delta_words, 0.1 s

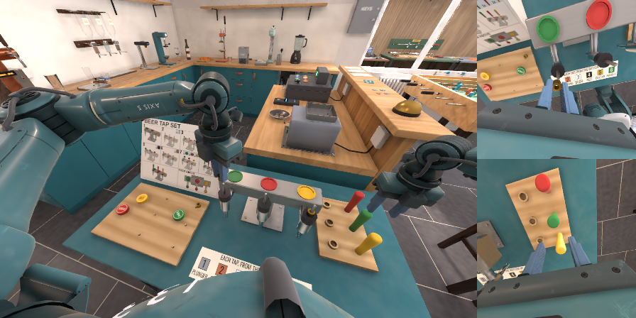R 413 405 254, 0 100 0, 96 0 -29, 46. L -47 303 295, 0 100 -1, 72 -1 -70, 16. Base. Head 11 40. Camera 591, 0 64 76, 100 0 0

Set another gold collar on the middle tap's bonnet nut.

R right 0 L right 51 up 10 near 15 tipaway 0 close 16 B500500500
